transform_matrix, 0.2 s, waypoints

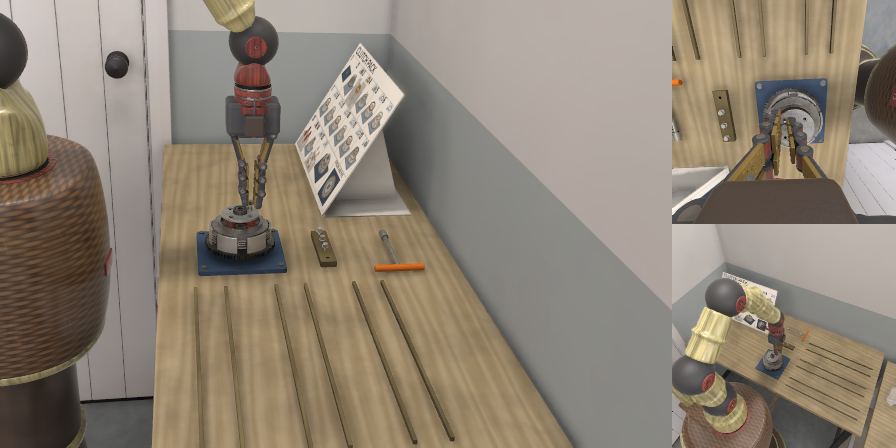R 453 44 952, 0 -1 -100, -100 -10 0, 8. Base. Camera 469 -1273 1544, 10 89 -44, 100 -8 6
matrix: 0.099 -0.995 -0.001 0.453 -0.995 -0.099 -0.005 0.044 0.005 0.002 -1.000 0.952; gripper: 0.008
base: 0.000 0.000 0.000

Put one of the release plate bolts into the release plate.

matrix: 0.107 -0.994 -0.002 0.452 -0.994 -0.107 -0.003 0.044 0.003 0.002 -1.000 0.947; gripper: 0.000
